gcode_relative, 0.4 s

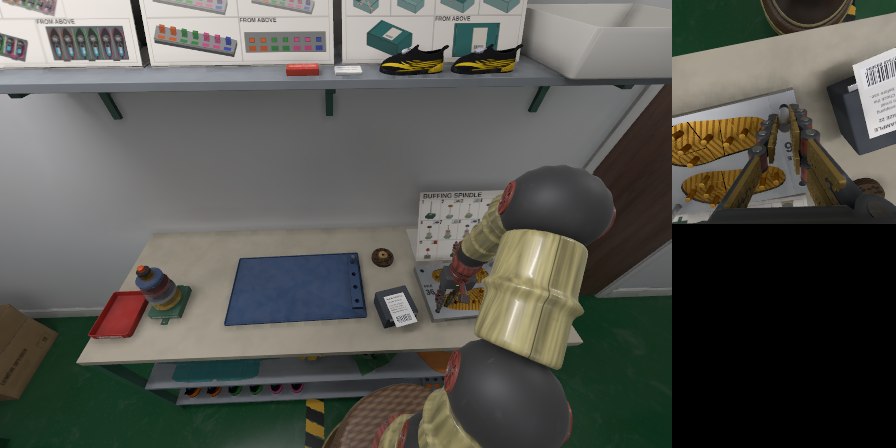R 377 -325 100, 0 0 -100, 39 92 1, 14. Base. Camera 53 163 950, 67 -21 -71, -30 -95 0

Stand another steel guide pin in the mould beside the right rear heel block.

G91 G1 X-0.2 Y-0.6 Z-11.8 A0.0 B0.0 C0.0 S9.2
